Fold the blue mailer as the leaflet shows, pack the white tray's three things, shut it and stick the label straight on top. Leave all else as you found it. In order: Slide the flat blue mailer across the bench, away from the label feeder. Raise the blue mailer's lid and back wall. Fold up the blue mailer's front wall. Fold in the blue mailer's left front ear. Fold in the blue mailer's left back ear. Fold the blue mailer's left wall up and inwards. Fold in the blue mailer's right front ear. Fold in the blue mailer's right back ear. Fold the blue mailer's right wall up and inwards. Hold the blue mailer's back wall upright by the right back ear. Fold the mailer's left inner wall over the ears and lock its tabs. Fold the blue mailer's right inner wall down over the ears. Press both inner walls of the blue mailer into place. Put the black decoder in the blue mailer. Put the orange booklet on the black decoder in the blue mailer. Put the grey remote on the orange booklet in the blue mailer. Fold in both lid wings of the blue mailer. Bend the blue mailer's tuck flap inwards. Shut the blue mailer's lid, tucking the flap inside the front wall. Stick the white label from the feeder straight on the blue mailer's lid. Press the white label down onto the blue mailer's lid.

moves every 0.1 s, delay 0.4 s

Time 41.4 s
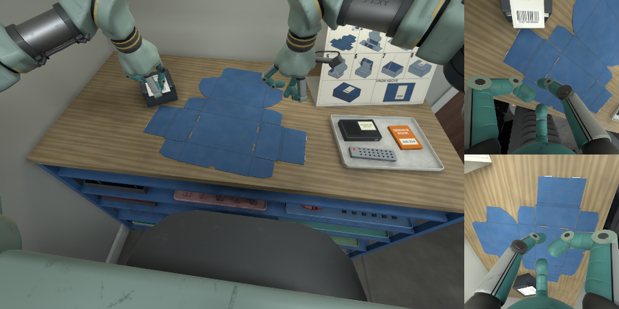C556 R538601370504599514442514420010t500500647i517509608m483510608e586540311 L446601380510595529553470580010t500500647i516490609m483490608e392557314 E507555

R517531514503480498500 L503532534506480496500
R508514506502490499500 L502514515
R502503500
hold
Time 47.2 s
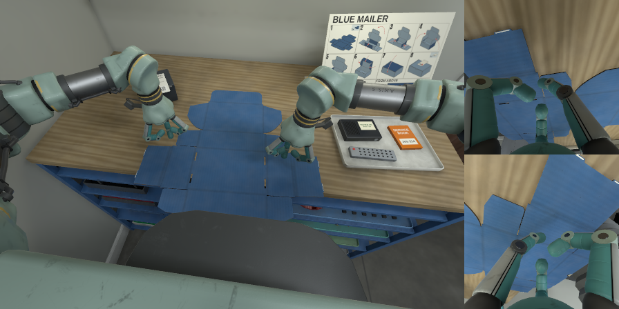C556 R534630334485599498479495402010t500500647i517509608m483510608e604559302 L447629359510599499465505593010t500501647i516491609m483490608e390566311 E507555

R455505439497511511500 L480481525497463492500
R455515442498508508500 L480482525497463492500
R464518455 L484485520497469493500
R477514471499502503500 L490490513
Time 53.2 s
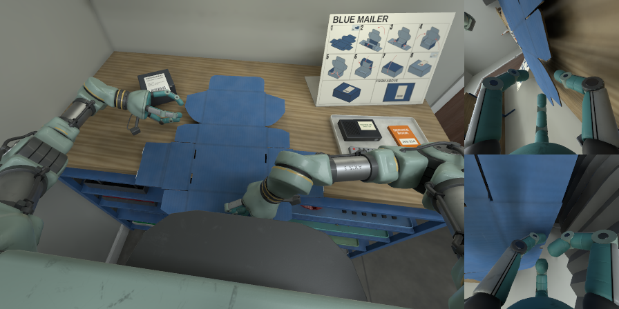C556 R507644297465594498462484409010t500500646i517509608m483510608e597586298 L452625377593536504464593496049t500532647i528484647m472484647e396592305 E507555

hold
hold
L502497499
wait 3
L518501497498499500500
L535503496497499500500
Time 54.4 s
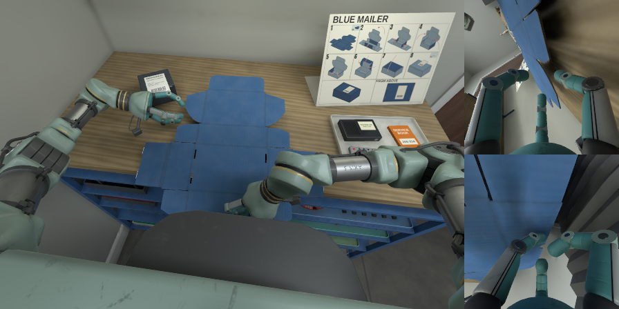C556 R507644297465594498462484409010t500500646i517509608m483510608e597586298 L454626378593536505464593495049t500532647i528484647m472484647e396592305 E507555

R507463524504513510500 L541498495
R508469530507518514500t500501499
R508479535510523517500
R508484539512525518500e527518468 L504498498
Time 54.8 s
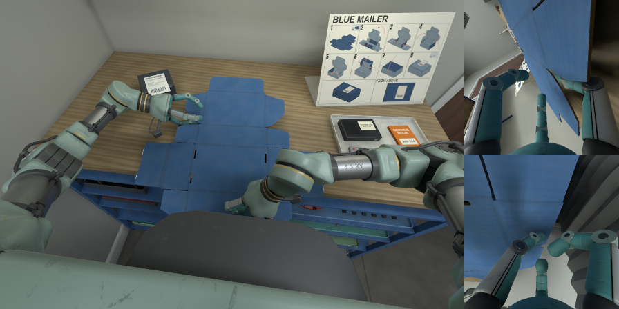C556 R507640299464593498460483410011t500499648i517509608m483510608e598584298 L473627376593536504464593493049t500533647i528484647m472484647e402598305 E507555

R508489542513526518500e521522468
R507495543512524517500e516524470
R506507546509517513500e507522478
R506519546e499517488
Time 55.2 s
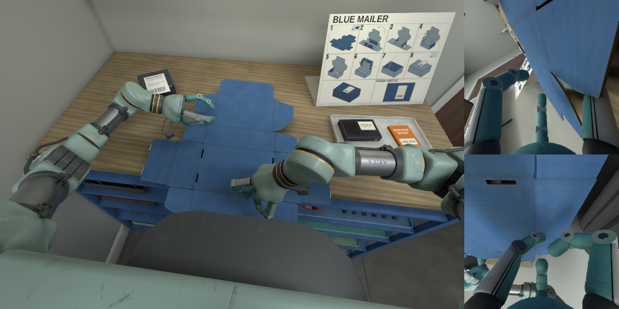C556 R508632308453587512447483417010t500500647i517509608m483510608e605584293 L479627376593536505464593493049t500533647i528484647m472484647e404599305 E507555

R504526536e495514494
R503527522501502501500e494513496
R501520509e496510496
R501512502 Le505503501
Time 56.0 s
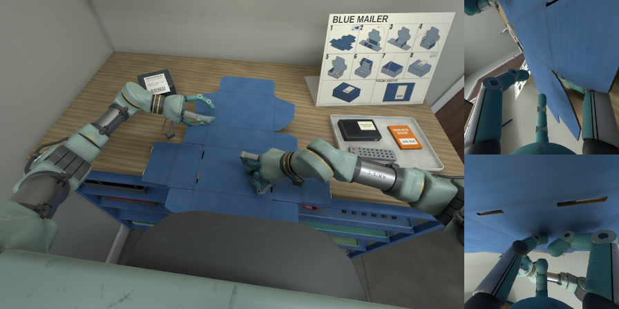C556 R511638331443574536431481430013t500505643i517509608m483510608e609595283 L479628376593536505464593493051t500535647i528484647m472484647e404599305 E507555

Rt500490506 L502497498502501500500
Rt500489506 L508495493512506499500t500494499
Rt500488507 L515492488523512497500
Rt500487507 L518489483532516496500t500494498
Rt500486508 L518486480537517496500
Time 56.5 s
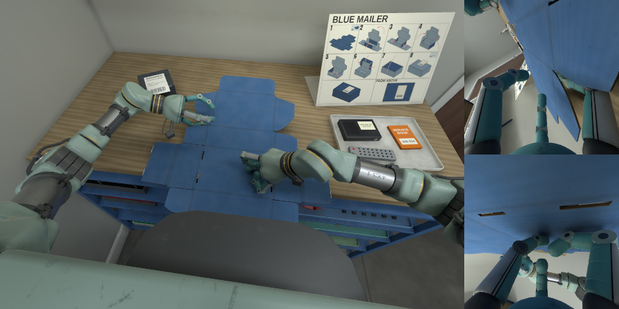C556 R511638331443574536431481431014t500506643i517509608m483510608e609595283 L479627376593536505464593493051t500535647i528484647m472484647e404600305 E507555

Rt500485508 L512483477539516495500
Rt500484509 L505481474540515495500
Rt500483509 L499482472540515495500t500495499
Rt500482509 L496483471541515496500
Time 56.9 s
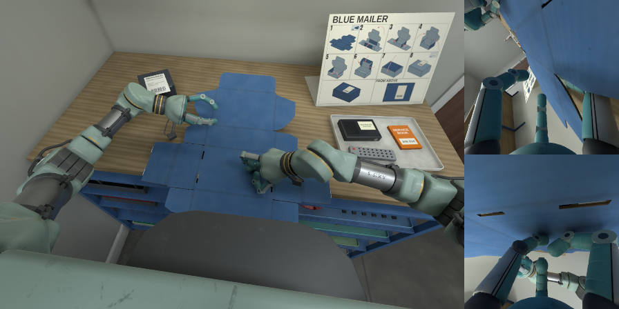C556 R511638331443574536431481431013t500506643i517509608m483510608e609595283 L482626373594533502467593518049t500533647i528484647m472484647e405602304 E507555

Rt500481510 L495487470541515496500t500494499
Rt500480510 L494490470541515497500
Rt500480510 L494493470540516497500
Rt500479510 L493495469540516497500t500494499
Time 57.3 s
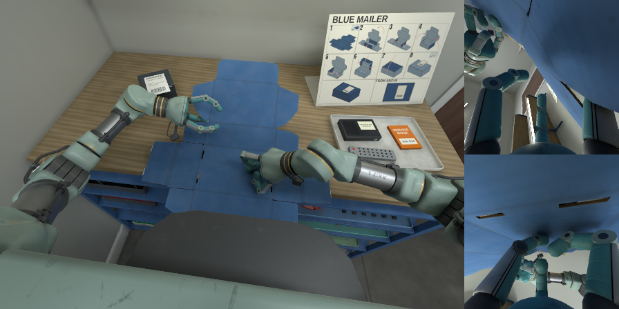C556 R511638331443574536431481430013t500505643i517509608m483510608e609595283 L484620366596529499478577560050t500533646i528484647m472484647e401604300 E507555

Rt500478510 L493498469540516497500
Rt500478510 L492501468541515496500
Rt500478510 L491504466541515496500
Rt500478509 L491508463541514496500
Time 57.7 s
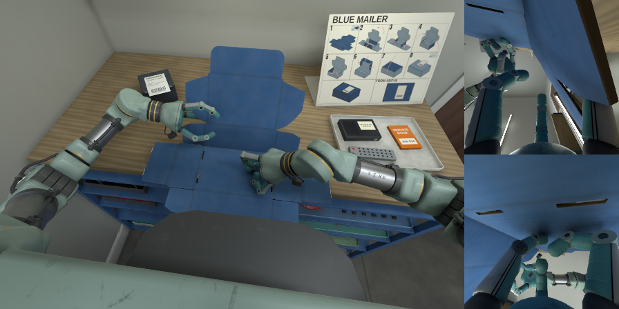C556 R511638331443574536431481430012t500504644i517509608m483510608e609595283 L483618358596527497490549587049t500533647i528484647m472484647e397605296 E507555

L491512461539513497500e486509471
L492515462536511498500
L494512471525508499500t500495498
L496507482515505499500t500495498
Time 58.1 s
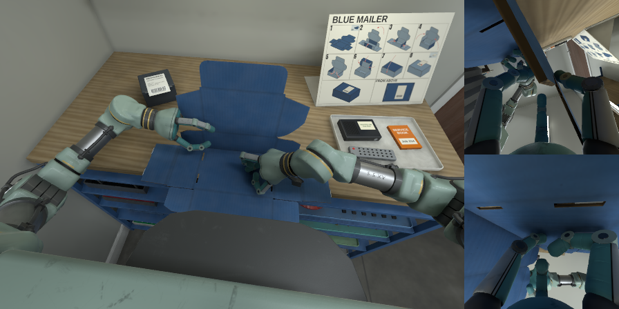C556 R511638331443574536431480430010t500501646i517509608m483510608e609595283 L480618347596526492508502600048t500532647i528484647m472484647e391606288 E507555

hold
L500500499500501500500
Rt500478508 L503493511488497501500t500493498
L506487525475493502500t500492498
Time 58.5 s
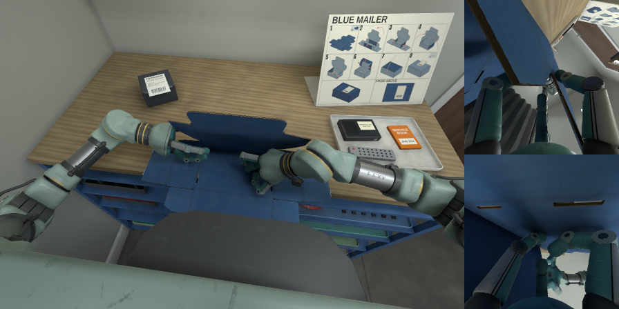C556 R511638331443574536431481430010t500501647i517509608m483510608e609595283 L478622338596527491518469594049t500533647i528484647m472484647e388608281 E507555

L509484536464489503500
L510485541457487504500
L511490540454485505500
Rt500480508 L511493538453484505500t500497499
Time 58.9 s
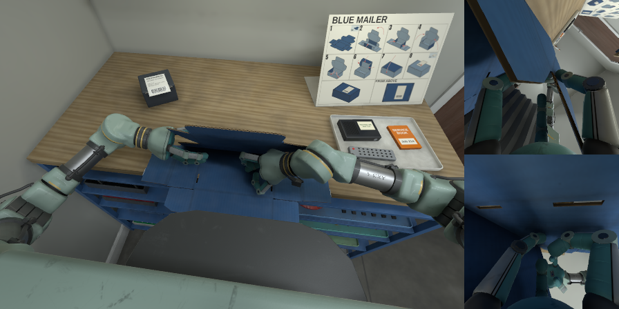C556 R511638331443574536431481430010t500500647i517509608m483510608e609595283 L477623337596526490518466592050t500534647i528484647m472484647e387609281 E507555

L509497535453483504500t500499500
L507500534453483504500
L501504534453482503500t500501500
L494506534455483503500t500502500
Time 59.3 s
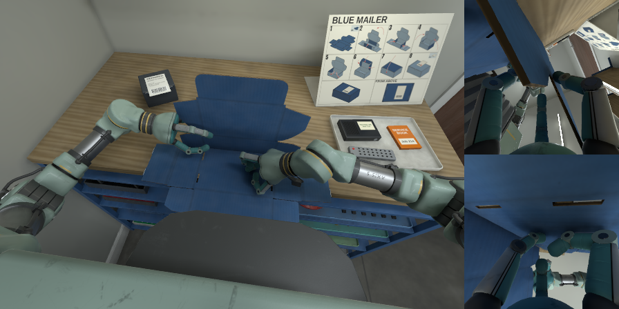C556 R511638331443574536431481430010t500500646i517509608m483510608e609595283 L480618350596526492505513599046t500528646i528484647m472484647e394606292 E507555

L481508530462485503500t500503500
Rt500480509 L469508526472489502500t500503501
L458506519
Rt500481508 L452504514
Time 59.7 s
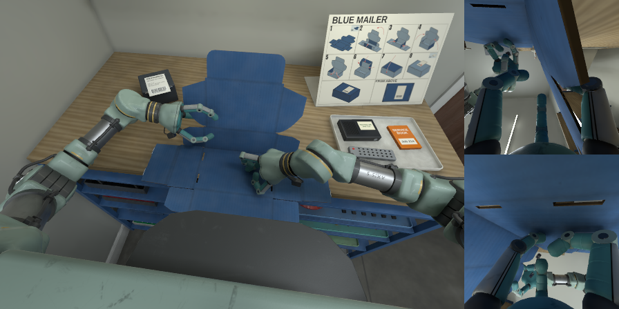C556 R511638331443574536431481430010t500500646i517509608m483510608e609595283 L482619361596527497487559580047t500529646i528484647m472484647e398604299 E507555

Rt500480508 L449502510499499500500
L451500508502501500500
L464499505
L480499503
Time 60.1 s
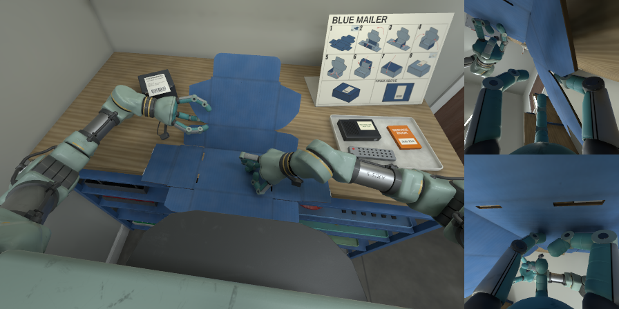C556 R511638331443574536431481430010t500500647i517509608m483510608e609595283 L474621368596528499478578558049t500532646i528484647m472484647e398601301 E507555

L492499501
hold
hold
hold
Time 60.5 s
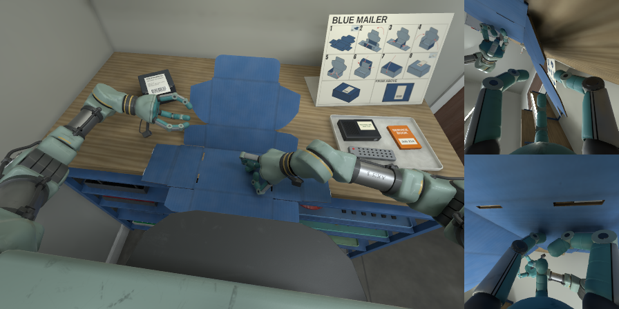C556 R511638331443574536431481430010t500500647i517509608m483510608e609595283 L459622371596528499478578558049t500532647i528484647m472484647e395595302 E507555

hold
Rt500480507
L501500500
hold
Rt500481508 L501500500
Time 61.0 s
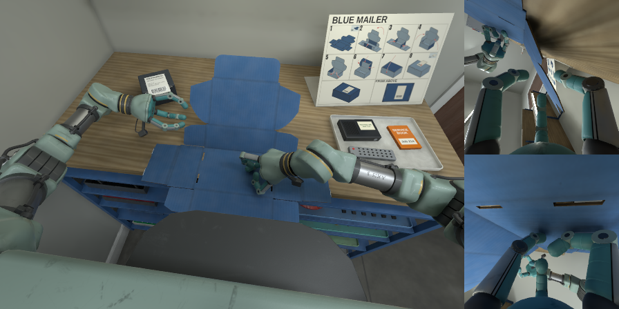C556 R511638331443574536431481430010t500500646i517509608m483510608e609595283 L457622371596528499478578558049t500532647i528484647m472484647e394595302 E507555

Rt500482508
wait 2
Rt500483508 Lt500497501i499500501m501500501
Lt500484502i496501504m500500505
Lt500462499i490502507m508505507
Lt500446488i486504507m512508507
Lt500453483i488503504
Lt500471486
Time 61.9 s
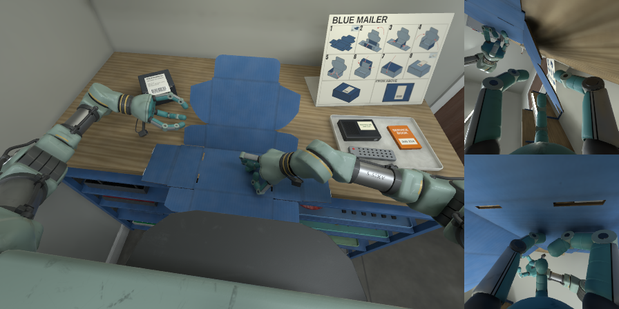C556 R511638331443574536431481430010t500500646i517509608m483510608e609595283 L457622371596528499478578558048t500531647i528484647m472484647e395595302 E507555

Li495502500
Lt500498498i497502499m503501499
Lt500506504i491507490m510506490
Lt500516509i497505475m505502475
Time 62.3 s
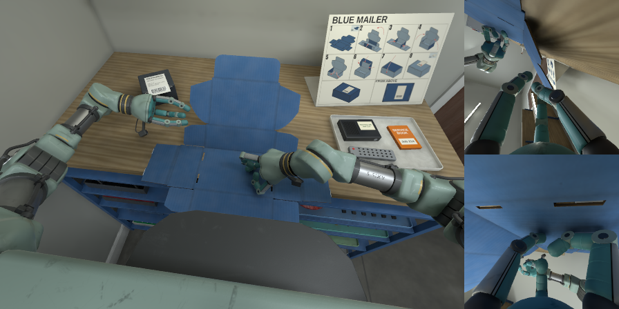C556 R511638331443574536431481430010t500500646i517509608m483510608e609595283 L457622371596528499478578558028t500481640i518485655m479489655e395595302 E507555

Lt500526513i502503460m501500460
Lt500521509i510498463m492494463
Lt500521510i507495474m493494475
Lt500514507i501497486m499496489
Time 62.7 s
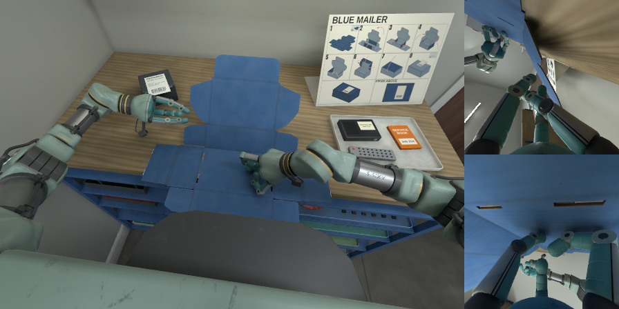C556 R511638331443574536431481430010t500500646i517509608m483510608e609595283 L457622371596528499478578558017t500473635i507492650m490495650e395595302 E507555

Rt500483508 Lt500506502i502498497m498498497
Li501499499m499499498
R503504499 L501499490498499503500e494505492
R506500497500502499500 L501498473493498508500
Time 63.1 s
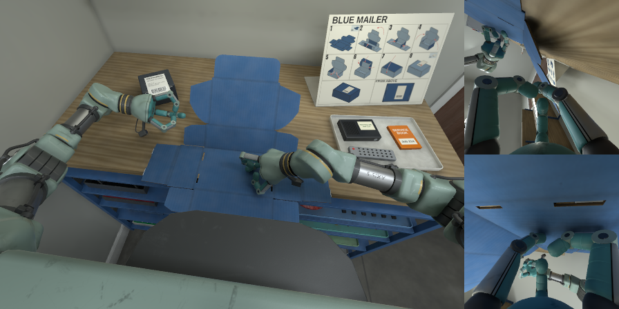C556 R511638331443574536431481430010t500500646i517509608m483510608e609595283 L457622371596528499478578558010t500496646i515492610m485492610e395595302 E507555

R509496495500503499500 L502497456489496512500
R513492493500504499500 L503495440486495517500
R515488491499505499500t500485505 L505495428483494520500
R514487493499499496500t500491503 L506494419481493522500
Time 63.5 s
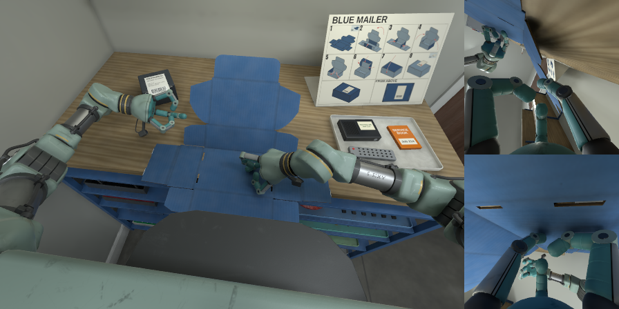C556 R511638331443574536431481430010t500500647i517509608m483510608e609595283 L457622370596529499477578557009t500500647i516491608m484491608e392596300 E507555

R510489498499488492500 L507494414479493523500
R504492503499478489500t500511496 L507495412478493524500
R502496506499472487500t500514494 L507496412478493524500
R500497507499470486500t500513494e488462533 L509499414477491523500
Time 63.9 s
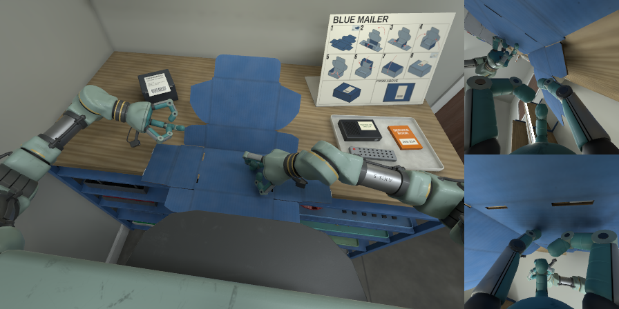C556 R514636329445574538429481433018t500488652i517509608m483510608e612594281 L458622355590543499462580546009t500500647i516490608m484491608e382595289 E507555

R500497507499469485500t500507496e484462534 L514504415477488520500
R500497506499469485500e480463534 L524513422476483514500
R500498505499469485500 L536524430475477507500e507527488
R500505505499471487500t500501500 L545534439476472502500
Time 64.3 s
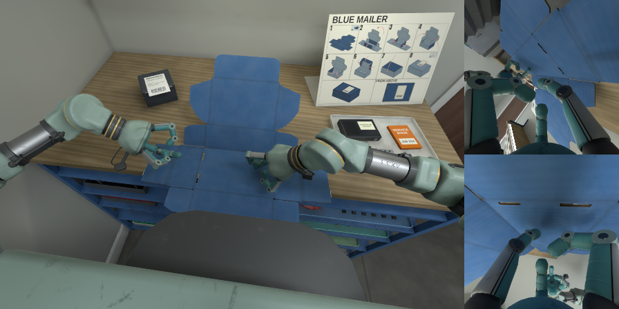C556 R516634330447580528439487422015t500493650i517509608m483510608e612587286 L459621330577564494439576525009t500500647i516490608m484491608e369585279 E507555

R500515506499475489500 L550542447478469499500
R501518504499482492500 L549543462483472498500
R501513502 L546541481490477499500e536564480
R501506500 L538532498495485500500e539557486
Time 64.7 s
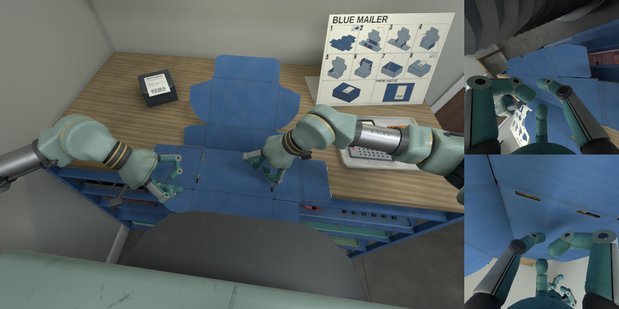C556 R516634331455589509470494405010t500499647i517509608m483510608e605574298 L467627303566574488425566491009t500500647i516490608m484491608e368587273 E507555

L529519509e536546493
Rt500497502 L519501513500497499500e526527501
Rt500496502 L511482512501501497500
Rt500495503 L505470511501503496500
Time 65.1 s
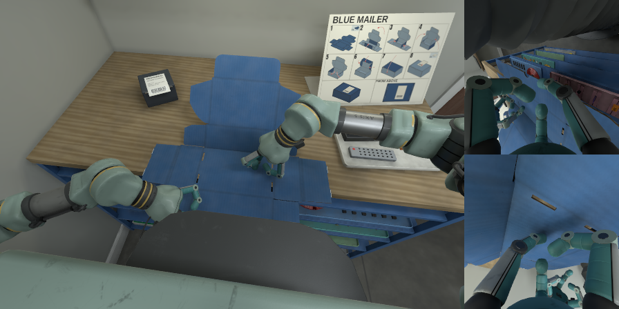C556 R516638333461592501487495401011t500502646i517509608m483510608e601572301 L480639292570571493432563462009t500500647i516490608m484491608e375601268 E507555

L503463513502504496500
Rt500494504 L503462519503505497500t500497498
L504463525503505499500t500495497
Rt500494504 L506468531504505501500t500493497
